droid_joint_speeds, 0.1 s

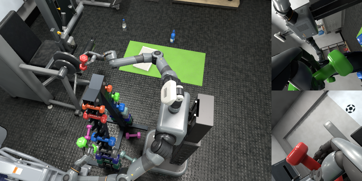R joints 41 71 -37 94 54 11 100, 726 -253 1184, 39 92 2, 86 -37 34, 20, tips 16 27 123, 25 62 124, 6 63 124, -14 64 121. L joints 38 46 -23 42 -41 115 9, 567 266 952, 34 -92 -22, 87 39 -29, 22, tips 17 -24 124, 25 -63 124, 6 -63 123, -14 -63 120. Torso joints 601. Base. Camera 129 503 2234, 15 -49 -86, -97 -22 -4

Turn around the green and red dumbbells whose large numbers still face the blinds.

[0.32, 0.22, -0.31, 0.02, 0.27, -0.43, 0.47, 0.95, 0.009, 0.003, -0.001, 0.000, 0.000, 0.000, 0.000, 0.000, 0.000, 0.000, 0.000, 0.000, 0.13, 0.18, -0.18, 0.05, -0.14, -0.02, -0.66, 0.92, 0.000, 0.000, 0.000, 0.000, 0.000, 0.000, 0.000, 0.000, 0.000, 0.000, 0.000, 0.000, 0.001, 0.000, 0.000, 0.00]
